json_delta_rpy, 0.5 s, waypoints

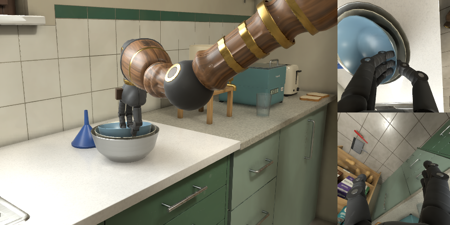R 699 -236 204, 0 0 -100, 0 100 0, 126, tips 0 -75 145, 23 74 147, 0 74 147, -23 74 147. L 577 594 111, 13 5 -99, -93 -34 -14, 0, tips 0 10 144, 23 -7 146, 0 -5 145, -23 -7 146. Camera -452 584 408, 97 -9 -23, -10 -100 0

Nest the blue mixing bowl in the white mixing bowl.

{"right": {"position": {"x": 0.3, "y": -0.2, "z": -0.1}}, "left": {"position": {"x": -0.4, "y": -0.7, "z": 27.2}, "rotation": {"roll": 0.4, "pitch": -0.3, "yaw": 0.1}, "grip": 0.11, "thumb": {"thumb_x": 0.0, "thumb_y": 10.0, "thumb_z": -0.4}, "index": {"index_x": 0.0, "index_y": -10.7, "index_z": 0.4}, "middle": {"middle_x": 0.0, "middle_y": -11.6, "middle_z": 0.2}, "ring": {"ring_x": 0.0, "ring_y": -10.3, "ring_z": 0.3}}}
